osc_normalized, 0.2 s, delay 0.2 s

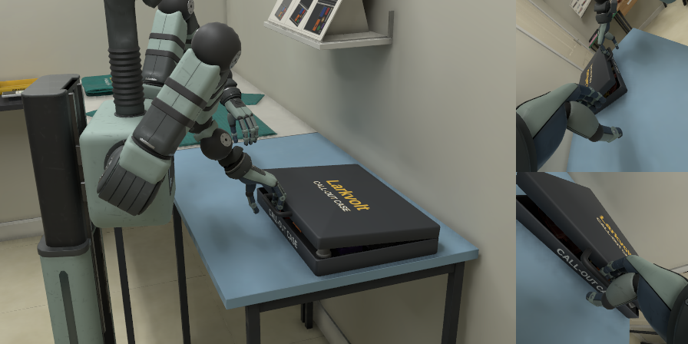R 336 10 877, 5 0 -100, 99 16 5, 29, tips 13 20 105, 18 59 106, 3 66 105, -11 62 103. L 296 347 929, 8 -15 -98, -49 85 -18, 52, tips 12 -7 105, 18 -72 105, 3 -72 105, -10 -72 102. Base. Camera 256 -1297 1484, 5 93 -37, 100 -6 -2

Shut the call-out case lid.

[0.006, 0.000, 0.049, 0.000, 0.000, 0.000, 0.37, 0.000, 0.000, 0.000, 0.000, 0.000, 0.000, -0.002, -0.021, -0.002, -0.001, -0.010, 0.002, 0.000, 0.000, 0.000, 0.000, 0.000, 0.000, -0.30, 0.000, 0.000, 0.000, 0.000, 0.000, 0.000, 0.000, 0.000, 0.000, 0.000, 0.000, 0.000, 0.000, 0.000, 0.000]
